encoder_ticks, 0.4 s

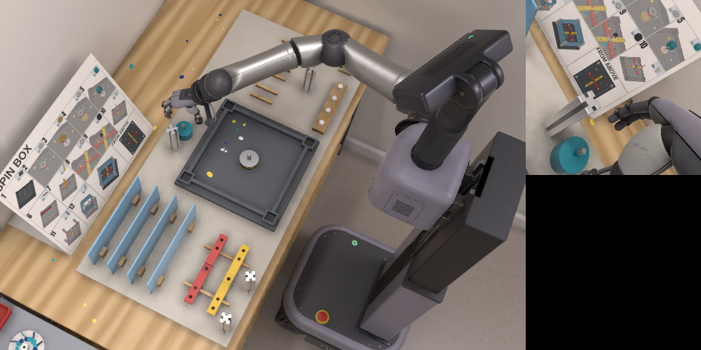R joints 84 22 84 68 -117 -50 43, 647 -9 109, -1 0 -100, 97 25 -1, 62, tips 13 2 104, 19 76 105, 5 76 105, -8 34 56. Torso joints 799. Base. Camera 174 701 1608, 13 -40 -91, -90 -43 6
2999,2294,3005,2820,719,1474,2539,62,13,2,104,19,76,105,5,76,105,-8,34,56,799,0,0,2048

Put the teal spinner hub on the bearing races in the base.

2984,2286,2994,2806,703,1495,2549,62,13,2,104,19,76,105,5,76,105,-8,34,56,799,0,0,2048
